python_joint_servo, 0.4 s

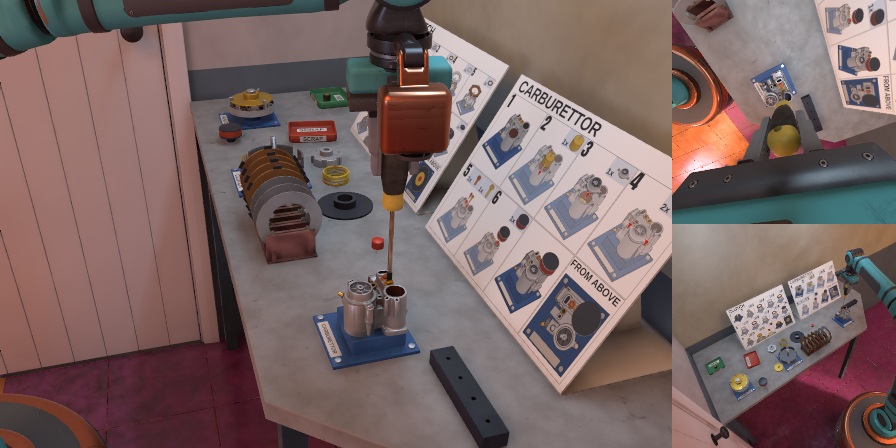R joints 13 10 75 0 94 86, 743 -158 259, 1 0 -100, 99 -15 1, 33. Camera 527 -830 581, 18 85 -50, 98 -21 0
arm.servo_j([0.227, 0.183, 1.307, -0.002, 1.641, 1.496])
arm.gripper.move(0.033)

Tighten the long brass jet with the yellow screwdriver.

arm.servo_j([0.229, 0.184, 1.312, 0.003, 1.640, 2.180])
arm.gripper.move(0.023)
